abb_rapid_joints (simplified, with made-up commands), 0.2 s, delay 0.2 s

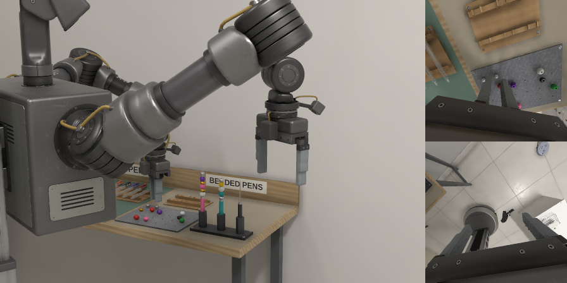R joints 143 46 -128 122 -76 31 157, 427 -347 278, 0 0 -100, 0 -100 0, 110. L joints 104 39 -124 100 -63 6 -35, 524 321 45, 0 0 -100, -8 -100 0, 20. Torso joints 668. Camera -478 -1349 640, 58 79 -21, 81 -59 -1
T_ROB_R: MoveAbsJ [143.4,46.3,-127.8,121.8,-75.6,31.4,157.5], v10, fine, tool0;
T_ROB_R: g_MoveTo 110.0;
T_ROB_L: MoveAbsJ [104.0,38.5,-124.4,100.5,-62.9,6.4,-34.7], v10, fine, tool0;
T_ROB_L: g_MoveTo 20.2;
Set_torso [668.1];

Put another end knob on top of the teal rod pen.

T_ROB_R: MoveAbsJ [143.3,46.3,-127.8,121.7,-75.5,31.3,157.4], v10, fine, tool0;
T_ROB_L: MoveAbsJ [101.8,38.0,-124.7,98.9,-61.5,5.2,-35.3], v100, fine, tool0;
